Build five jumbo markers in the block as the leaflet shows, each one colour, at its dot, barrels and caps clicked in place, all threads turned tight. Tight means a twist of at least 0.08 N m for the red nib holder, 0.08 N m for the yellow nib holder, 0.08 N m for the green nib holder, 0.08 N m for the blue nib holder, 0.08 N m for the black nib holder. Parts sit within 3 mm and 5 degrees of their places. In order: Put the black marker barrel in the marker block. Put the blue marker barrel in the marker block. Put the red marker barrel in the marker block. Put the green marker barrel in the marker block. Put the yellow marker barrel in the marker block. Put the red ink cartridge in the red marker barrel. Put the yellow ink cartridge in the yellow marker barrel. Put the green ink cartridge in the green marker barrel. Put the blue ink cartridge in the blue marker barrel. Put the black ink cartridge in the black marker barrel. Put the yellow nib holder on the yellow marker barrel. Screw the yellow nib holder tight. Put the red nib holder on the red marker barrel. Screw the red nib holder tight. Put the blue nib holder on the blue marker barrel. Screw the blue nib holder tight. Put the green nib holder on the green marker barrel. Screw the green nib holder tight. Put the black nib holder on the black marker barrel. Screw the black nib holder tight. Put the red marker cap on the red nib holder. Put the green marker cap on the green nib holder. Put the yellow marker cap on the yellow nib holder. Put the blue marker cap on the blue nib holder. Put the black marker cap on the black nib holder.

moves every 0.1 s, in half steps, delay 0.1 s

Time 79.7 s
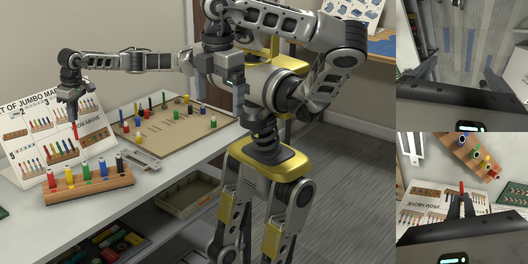C528 R386677611488599499473496404010e439645665 L506607480500600500560500420110e573578488

R443506398506456509500
R444510402504464507500
R448514410503472505500
R461522433501482504500
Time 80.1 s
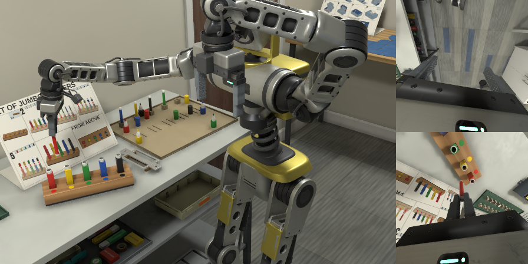C528 R374678590484599499503500400010e430647643 L506607480500600500560500420110e573578488

R476526460500492502500
R488520484499498502500
hold
hold
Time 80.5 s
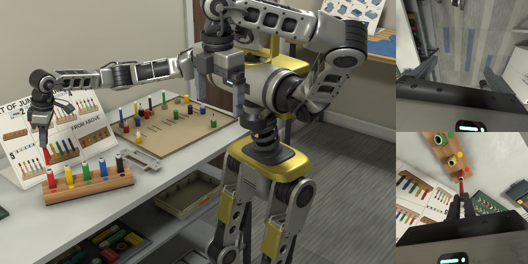C528 R370682582482598499509500400010e429646632 L506607480500600500560500420110e573578488

hold
R500508500
R502516500
R502518500
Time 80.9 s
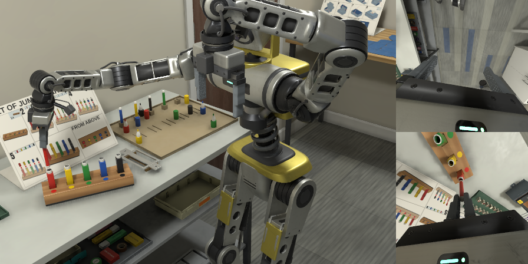C528 R370683582482598498509500400010e429647632 L506607480500600500560500420110e573578488

R500514500
R500516500
R500522500
R500536500
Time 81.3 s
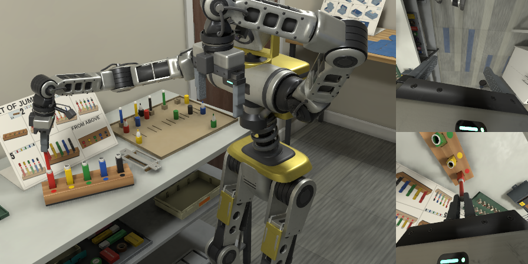C528 R370687582482598498509500400010e429648633 L506607480500600500560500420110e573578488

R500548500
R500556500
R500554500
R500550500
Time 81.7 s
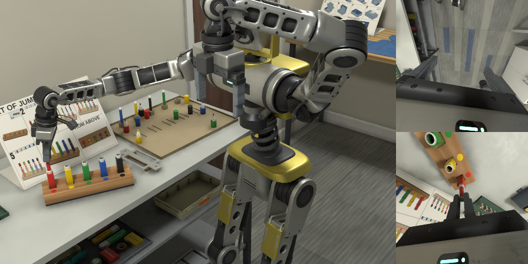C528 R370697582483598498509500400010e430652633 L506607480500600500560500420110e573578488

R500540500
R500526500
R500512500
R500504500
